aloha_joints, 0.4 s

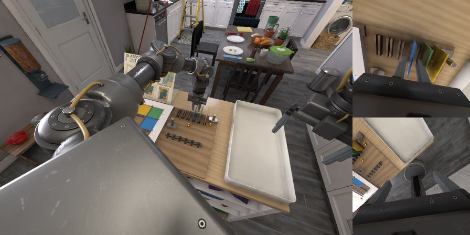R joints 144 -4 -133 106 -31 41 -159, 457 -25 1305, 0 0 -100, 0 -100 0, 110. L joints 84 37 -113 61 -64 8 -35, 598 422 982, 0 0 -100, 48 -88 0, 26. Torso joints 922. Base. Head 48 50. Camera 102 58 1614, 43 48 -77, 74 -67 0
[1.467, 0.649, -1.969, 1.067, -1.125, 0.144, -0.608, 0.24, 2.520, -0.075, -2.325, 1.845, -0.535, 0.721, -2.775, 1.00, 0.922, 0.000, 0.000, 0.000, 0.839, 0.872]

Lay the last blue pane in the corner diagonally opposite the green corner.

[1.450, 0.641, -1.970, 1.048, -1.108, 0.143, -0.614, 0.24, 2.520, -0.075, -2.325, 1.844, -0.535, 0.722, -2.776, 1.00, 0.922, 0.000, 0.000, 0.000, 0.837, 0.872]
